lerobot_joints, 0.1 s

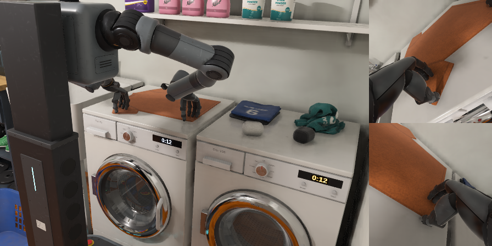R joints 35 69 -76 117 12 -51 86, 513 -205 17, 0 1 -100, 100 1 0, 45, tips 17 16 123, 26 77 124, 6 77 124, -15 78 121. L joints 24 58 -75 128 -2 -72 89, 421 117 18, 1 0 -100, -100 0 -1, 45, tips 17 -16 124, 26 -77 125, 6 -77 125, -15 -78 121. Torso joints 741. Base. Camera -765 -881 547, 82 44 -36, 49 -87 3
{"right_j1.pos": 34.9, "right_j2.pos": 69.4, "right_j3.pos": -76.0, "right_j4.pos": 116.9, "right_j5.pos": 12.2, "right_j6.pos": -51.3, "right_j7.pos": 86.3, "right_grip.pos": 46, "right_thumb_x.pos": 17.1, "right_thumb_y.pos": 16.0, "right_thumb_z.pos": 123.2, "right_index_x.pos": 26.3, "right_index_y.pos": 77.1, "right_index_z.pos": 124.5, "right_middle_x.pos": 5.6, "right_middle_y.pos": 76.9, "right_middle_z.pos": 124.1, "right_ring_x.pos": -15.4, "right_ring_y.pos": 77.9, "right_ring_z.pos": 121.1, "left_j1.pos": 24.0, "left_j2.pos": 58.1, "left_j3.pos": -75.1, "left_j4.pos": 127.7, "left_j5.pos": -2.1, "left_j6.pos": -71.7, "left_j7.pos": 89.2, "left_grip.pos": 47, "left_thumb_x.pos": 17.1, "left_thumb_y.pos": -15.7, "left_thumb_z.pos": 123.8, "left_index_x.pos": 26.3, "left_index_y.pos": -77.0, "left_index_z.pos": 124.7, "left_middle_x.pos": 5.6, "left_middle_y.pos": -77.2, "left_middle_z.pos": 124.8, "left_ring_x.pos": -15.4, "left_ring_y.pos": -78.1, "left_ring_z.pos": 121.0, "t1.pos": 741.0, "forward.pos": 0.0, "left.pos": 0.0, "turn_left.pos": 0.0}

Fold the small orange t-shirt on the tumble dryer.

{"right_j1.pos": 35.0, "right_j2.pos": 69.3, "right_j3.pos": -76.1, "right_j4.pos": 116.7, "right_j5.pos": 12.4, "right_j6.pos": -51.3, "right_j7.pos": 86.1, "right_grip.pos": 41, "right_thumb_x.pos": 17.1, "right_thumb_y.pos": 21.0, "right_thumb_z.pos": 123.3, "right_index_x.pos": 26.3, "right_index_y.pos": 75.1, "right_index_z.pos": 124.5, "right_middle_x.pos": 5.6, "right_middle_y.pos": 75.9, "right_middle_z.pos": 124.1, "right_ring_x.pos": -14.4, "right_ring_y.pos": 71.9, "right_ring_z.pos": 121.1, "left_j1.pos": 23.9, "left_j2.pos": 58.1, "left_j3.pos": -75.2, "left_j4.pos": 127.5, "left_j5.pos": -2.2, "left_j6.pos": -71.6, "left_j7.pos": 89.2, "left_grip.pos": 40, "left_thumb_x.pos": 17.1, "left_thumb_y.pos": -21.7, "left_thumb_z.pos": 122.8, "left_index_x.pos": 26.3, "left_index_y.pos": -74.0, "left_index_z.pos": 123.7, "left_middle_x.pos": 5.6, "left_middle_y.pos": -75.2, "left_middle_z.pos": 124.8, "left_ring_x.pos": -14.4, "left_ring_y.pos": -71.1, "left_ring_z.pos": 121.0, "t1.pos": 740.8, "forward.pos": 0.0, "left.pos": 0.0, "turn_left.pos": 0.0}
